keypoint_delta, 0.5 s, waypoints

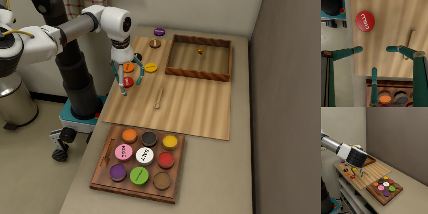R -136 784 749, 1 100 -1, 80 -1 -60, 70, tips 0 -41 200, 36 21 200, -36 21 200. Base. Camera 870, 0 78 63, 100 1 0

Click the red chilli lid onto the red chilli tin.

R485534589493499502502501499t500500500i500500500m500500500 B500500500
